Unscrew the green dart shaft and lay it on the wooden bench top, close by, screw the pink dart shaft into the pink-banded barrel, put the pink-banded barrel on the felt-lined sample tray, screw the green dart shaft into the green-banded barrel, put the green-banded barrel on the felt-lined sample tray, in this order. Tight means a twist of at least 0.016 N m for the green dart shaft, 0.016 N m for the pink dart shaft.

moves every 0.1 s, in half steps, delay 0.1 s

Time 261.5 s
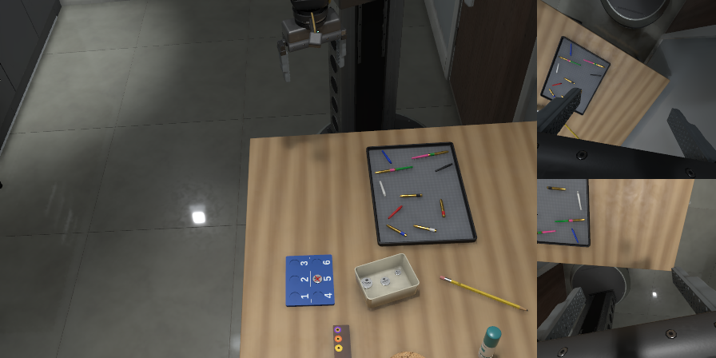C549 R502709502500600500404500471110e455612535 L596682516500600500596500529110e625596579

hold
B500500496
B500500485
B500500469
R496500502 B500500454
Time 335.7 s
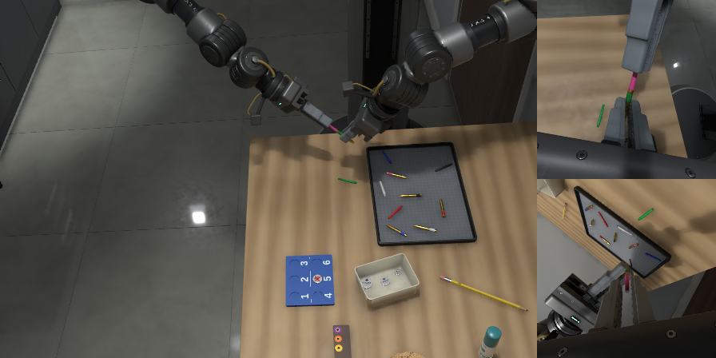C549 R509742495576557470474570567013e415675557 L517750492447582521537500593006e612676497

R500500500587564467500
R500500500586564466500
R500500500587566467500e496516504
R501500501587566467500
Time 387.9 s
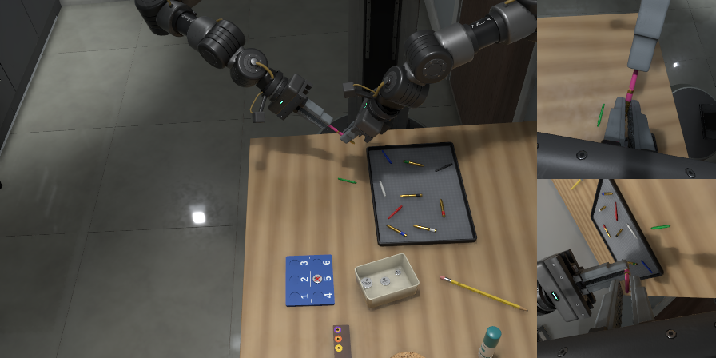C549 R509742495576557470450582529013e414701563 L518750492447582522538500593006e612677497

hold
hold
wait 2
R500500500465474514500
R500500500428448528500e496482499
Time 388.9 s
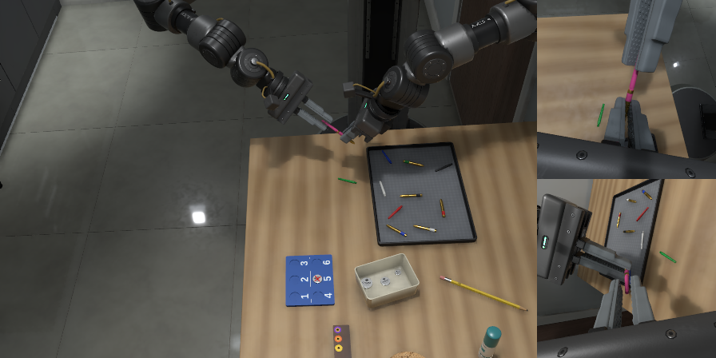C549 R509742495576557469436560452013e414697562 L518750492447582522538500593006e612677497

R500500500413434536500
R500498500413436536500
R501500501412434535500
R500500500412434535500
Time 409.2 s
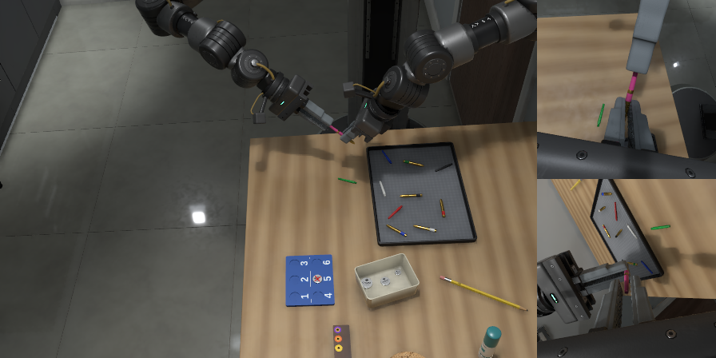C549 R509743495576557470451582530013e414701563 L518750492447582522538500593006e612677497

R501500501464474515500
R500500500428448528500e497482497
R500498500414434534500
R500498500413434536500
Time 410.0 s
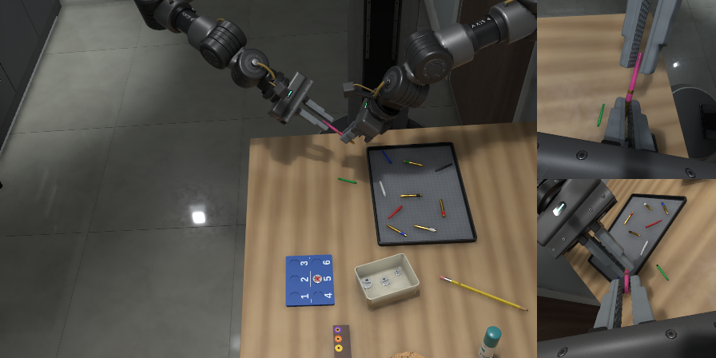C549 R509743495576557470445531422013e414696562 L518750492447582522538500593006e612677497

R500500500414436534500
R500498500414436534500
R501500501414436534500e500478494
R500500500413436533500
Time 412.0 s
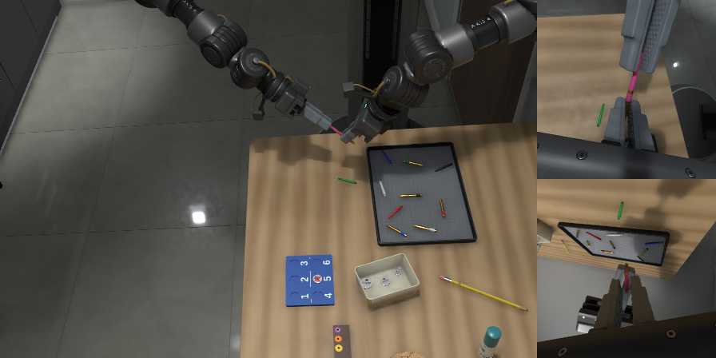C549 R509743495576557469502545589013e415678558 L518750492447582522538500593006e612677497

hold
R499502501500500500488
hold
R500500500
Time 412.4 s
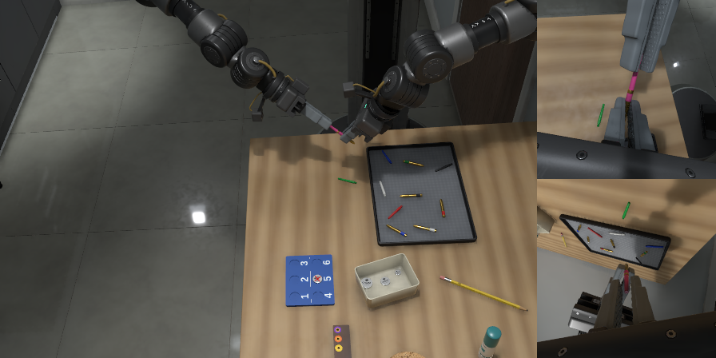C549 R509743495576558469499548588013e415677558 L518750492447582522538500593006e612677497

hold
R501498501506504497500
R500498500535526486500
R500500500567550473500
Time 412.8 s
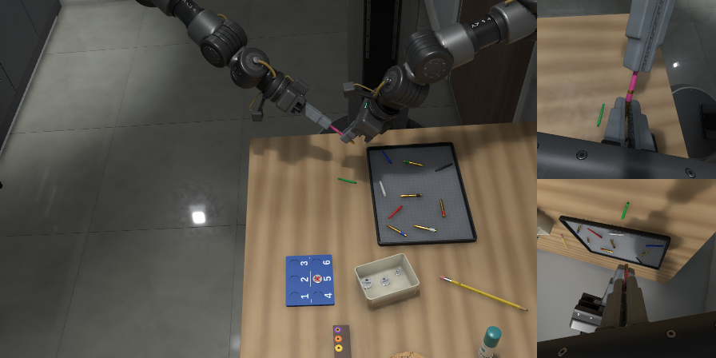C549 R509743495576557469503544590004e415678558 L518750492447582522538500593006e612677497

R500500500583562466500
R501500501586566466500e497514503
R501500501587566467500
R501500501588566465500
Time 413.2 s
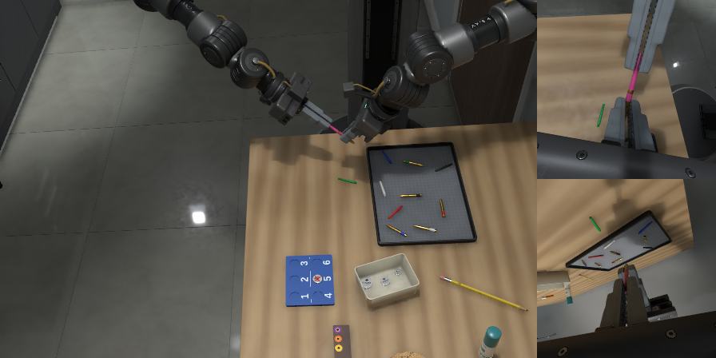C549 R509743495576557469548483586004e414681559 L518750492447582522538500593006e612677497

R500500500587566464500
R500498500586564466500
R500498500588566465500e500510500
R501500501588566465500
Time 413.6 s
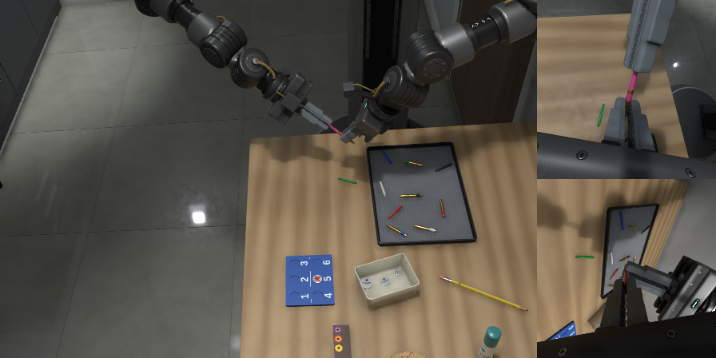C549 R509743495576557470565429527004e414685560 L518750492447582522538500593006e612677497

R501500501586564466500
R500498500587566464500
R500500500588566465500
R500500500587564467500e500512503
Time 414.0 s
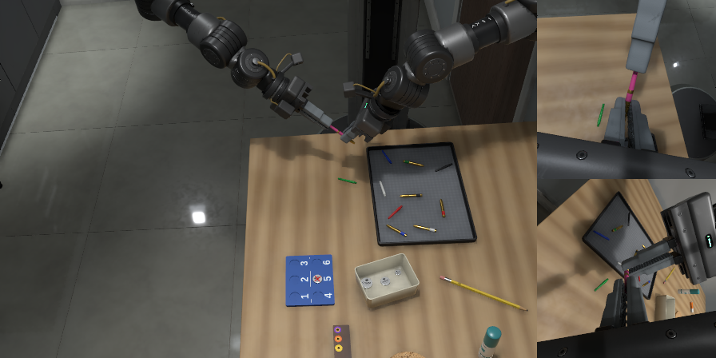C549 R509743495576557469539422451004e413689561 L518750492447582522538500593006e612677497

R501500501586566466500
R501500501586564466500
R500500500588566465500
R500498500588564465500e501512501
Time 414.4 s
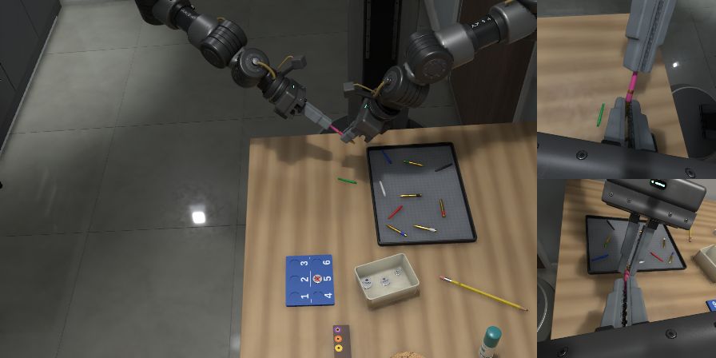C549 R509743495576557469487467407004e413692561 L518750492447582522538500593006e612677497

R500500500586566466500
R500500500587566464500
R500500500588566465500e501514501
R500500500588564465500
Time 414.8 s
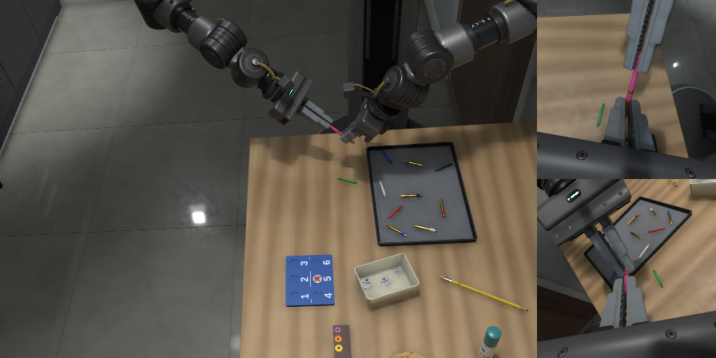C549 R509743495576557469444534424004e414696562 L518750492447582522538500593006e612677497

R501500501586564466500
R501500501586564466500
R500498500586566466500e503510500
R500498500581560467510
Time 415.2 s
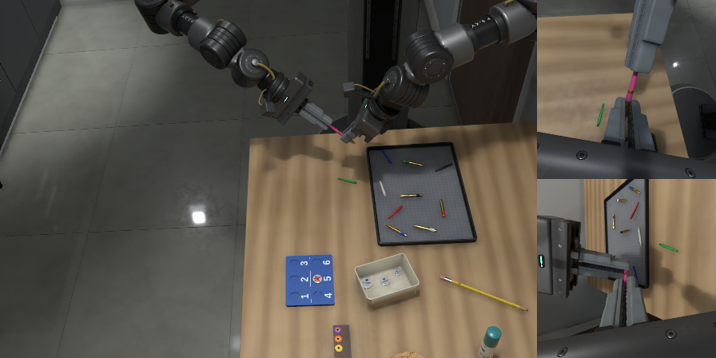C549 R509743495576557470438578491004e414699562 L518750492447582522538500593006e612677497

R500500500553540479509
L500500500500498500500
hold
hold
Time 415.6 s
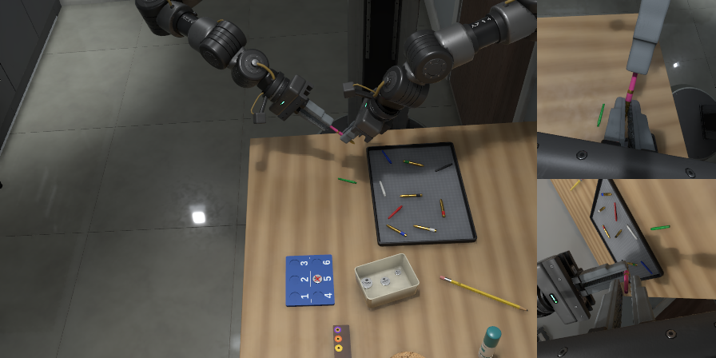C549 R509743495576558469450581530013e414701562 L518750492447582521537500593006e612677497

hold
L508508497
L521516492
L538526486499500499500
L552530480496500493500
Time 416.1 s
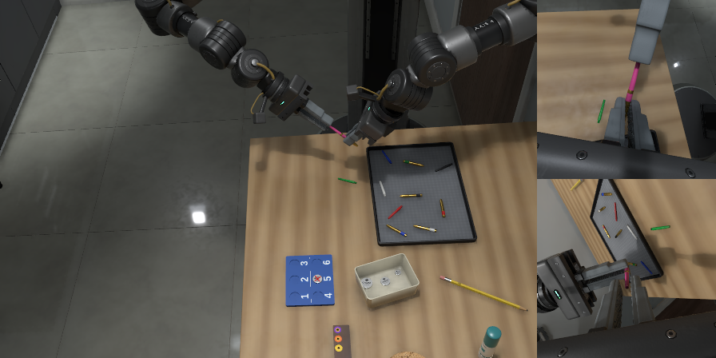C549 R509743495576558469450581529013e414701562 L520752491447582521537500593006e614678497

L562530476493502482500
L566526474488502472500
L566524474485502466500
L567524476486502465500
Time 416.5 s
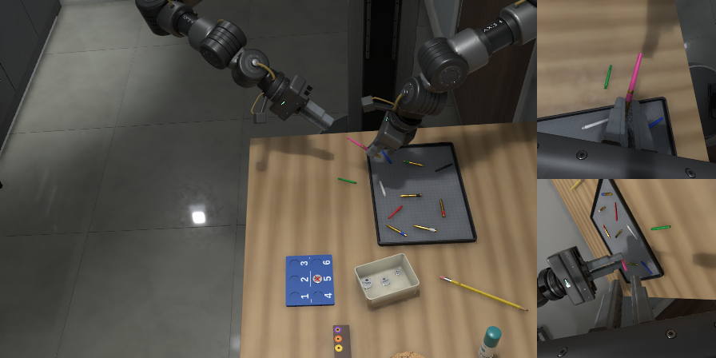C549 R509743495576558469450581529013e414701562 L533759485459590516538501592006e617676497

L569524474486502465500
L565526476486502465500
L556532479485502464500
L546536483485502466500
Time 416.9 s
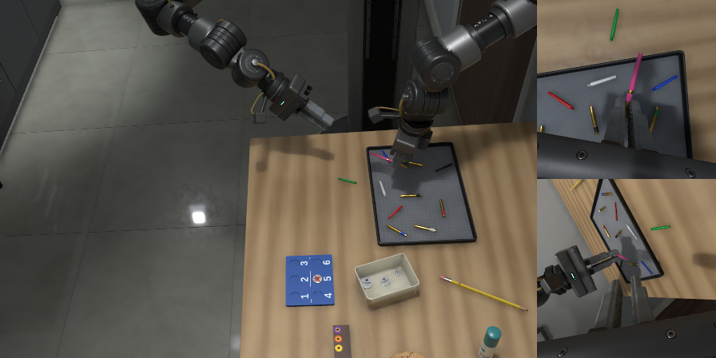C549 R509743495576558469450581529013e414701562 L547764480484598507539500592006e612671498

L532540489488500475500
L520544494494500483500
L508538497
L503526500
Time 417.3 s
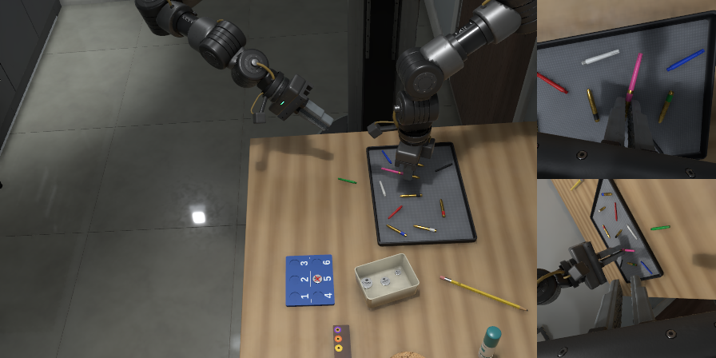C549 R509743495576558469450581529013e414701562 L553773478500600501540500592006e604672498

L500516500
L500510500500500500510
L500506500499500499507
hold
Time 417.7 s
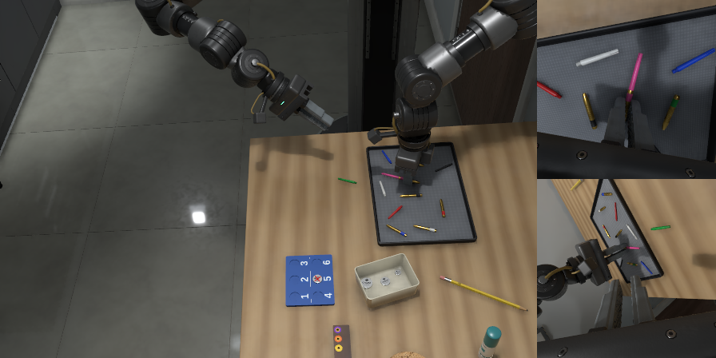C549 R509743495576558469450581529013e414701562 L553776478500600500540499592006e602675498

hold
hold
hold
R494494503492492503500 L499492501
R489490506479484508500 L499482501
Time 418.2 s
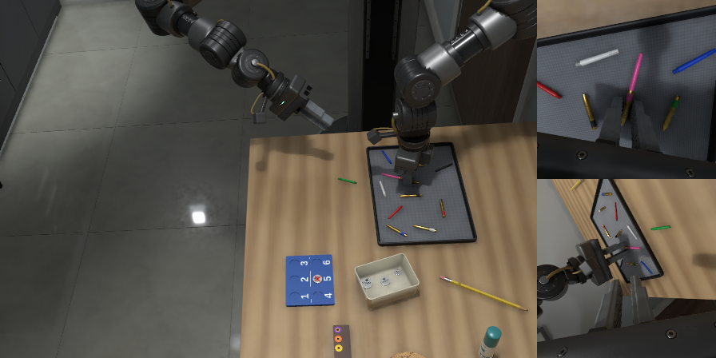C549 R509743495576558470450582529013e414701562 L553776478501600500540500592013e602675498

R479484510466476512500 L497468500
R473480513457468517500 L492460500500500500509
R469476512451462519500 L469462504
R469474512450460521500 L444470507
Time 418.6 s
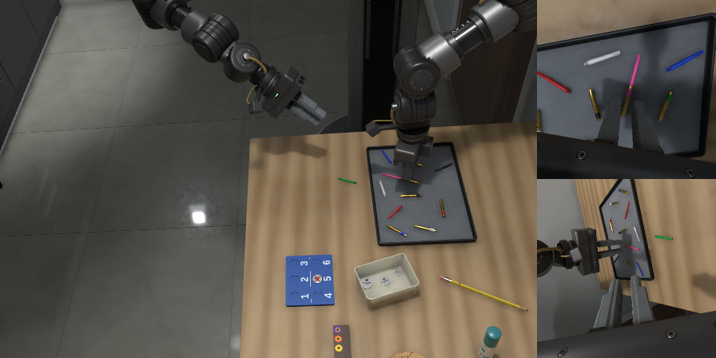C549 R504739497576557469439579496013e411698566 L552769478500600500540500592021e602671498

R466474512445460522500 L421486507
R465476514445460522500e478466526 L412502508500500500500
R465476514447460521500 L412510508
R468474513447460521500 L422510506
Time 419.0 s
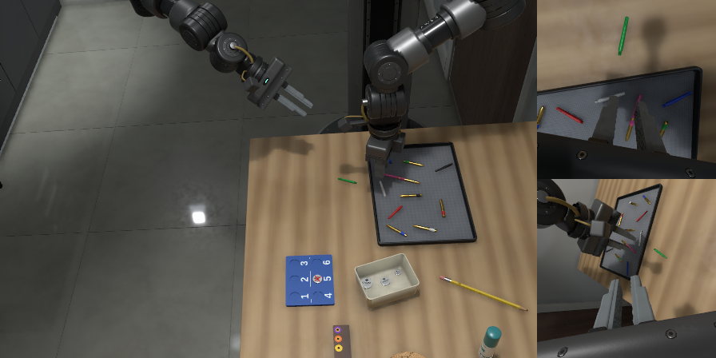C549 R497734500576557469436557449013e407692571 L535767480500600500540500592022e588671501

R471476513450460521500 L435508504
R472476512452462518500 L449504504
R478482509461470515500 L463500504
R485488507472480512500 L476498502
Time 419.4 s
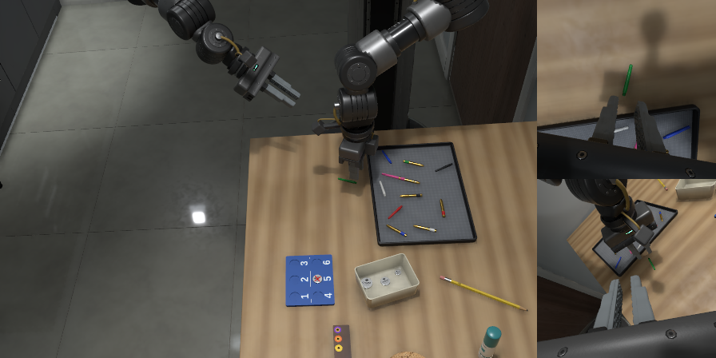C549 R491729502576557470449525418013e403687576 L523769481500600500540500592022e573675507

R493494504486490506500
R497498500496496502500 L499500499
hold
hold
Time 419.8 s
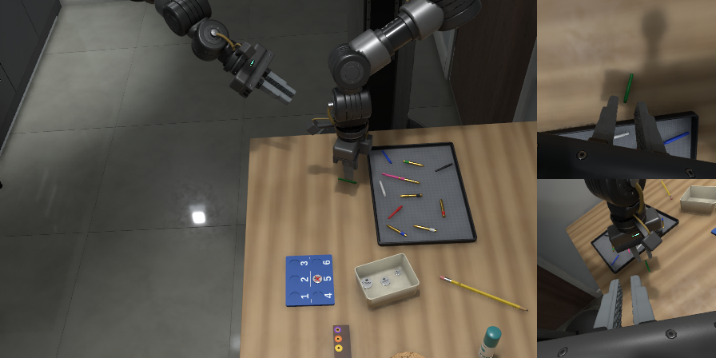C549 R489728503576557469454515412013e402686578 L520769481500600500540500592022e570675508

L500508500500500500492
L501518501
L500530503
L499534501
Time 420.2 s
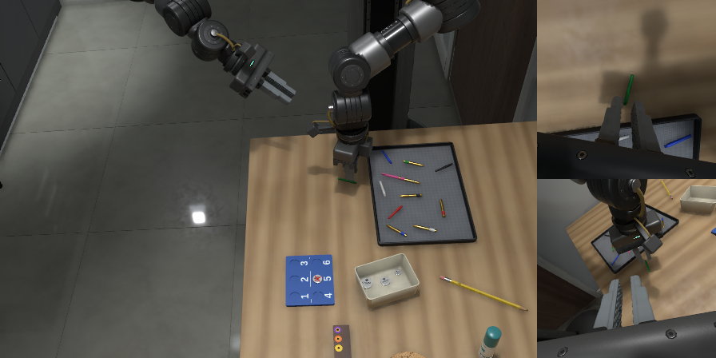C549 R489728503576557470454515413013e402686578 L520771481500600500540500592014e570676509

L500528500
L501520499
R501498501 L501514501
L500508500
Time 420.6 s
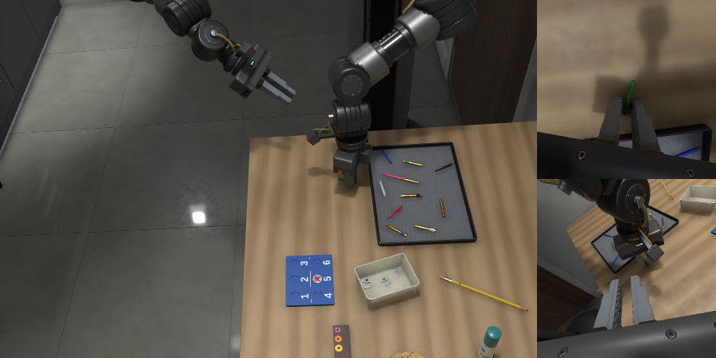C549 R489728503576557470454515413013e402686578 L520777481500600500540500592014e569681509

L500504500
hold
L500502500500500500486
hold
hold
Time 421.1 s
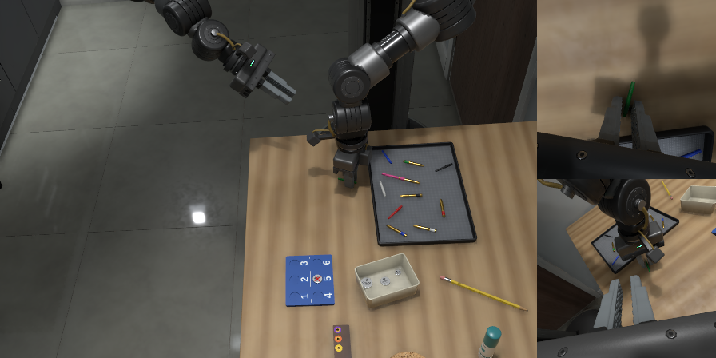C549 R489728503576557470454515413013e402686578 L520777481500600500540500592014e569681509

hold
hold
hold
R501502499486490506500 L500496500
R504504498469478512500 L500488500
